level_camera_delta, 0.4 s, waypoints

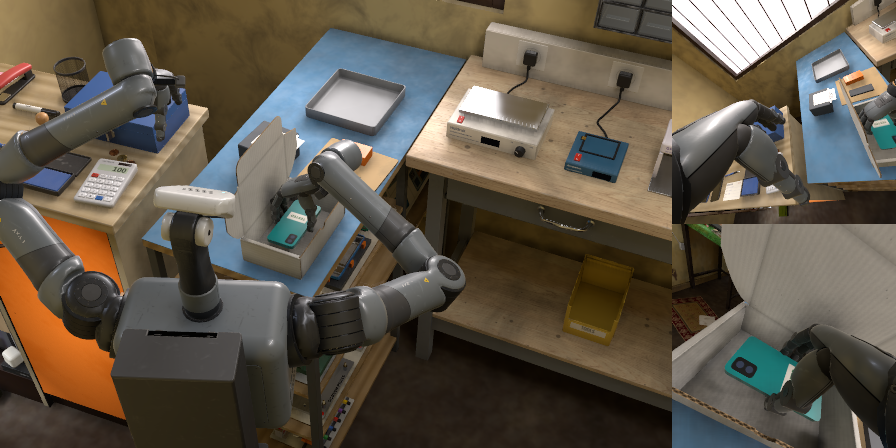R -123 1352 1411, -6 99 -14, -90 0 43, 65, tips 17 5 124, 27 86 125, 6 87 124, -16 87 121. L -358 1003 1355, 0 100 0, -6 0 -100, 96, tips 17 13 122, 29 -106 123, 6 -107 125, -18 -107 121. Base. Camera 2282, -1 69 72, 100 2 0

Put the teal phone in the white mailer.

R501531498500500500485t502524498i499485499m500494499r500497500 L500500500 B500500500
